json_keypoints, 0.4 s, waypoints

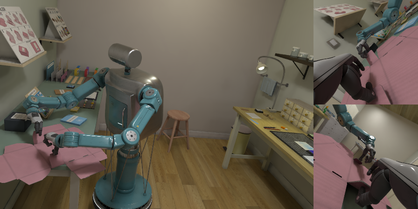R 620 -59 855, 8 41 -91, 18 89 42, 26, tips 17 18 106, 16 75 107, 6 44 74. L 621 79 855, 9 -42 -90, -19 88 -43, 26, tips 16 -19 107, 16 -75 108, 6 -44 75. Base. Camera 1068 1160 1570, -70 -63 -34, -70 69 16
{"right": {"points": [610.8, -108.3, 963.6, 616.2, -79.4, 844.9, 624.5, -38.4, 864.3], "thumb": [16.9, 18.3, 106.3], "index": [16.3, 75.0, 107.3], "middle": [6.0, 43.8, 73.9]}, "left": {"points": [610.4, 129.1, 963.7, 617.1, 99.4, 845.4, 625.9, 58.9, 864.9], "thumb": [16.0, -18.8, 106.7], "index": [16.4, -75.4, 107.8], "middle": [6.3, -43.7, 74.6]}, "base": [0.0, 0.0, 0.000]}

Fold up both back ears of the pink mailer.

{"right": {"points": [604.6, -95.5, 928.4, 617.6, -58.7, 812.6, 630.8, -21.1, 835.1], "thumb": [15.9, 18.2, 106.3], "index": [16.1, 75.0, 107.6]}, "left": {"points": [604.4, 117.3, 929.2, 618.6, 80.1, 813.7, 632.3, 43.0, 836.3], "thumb": [16.0, -19.0, 106.7], "index": [15.9, -75.8, 107.1], "middle": [6.3, -43.6, 74.0]}, "base": [0.0, 0.2, 0.000]}
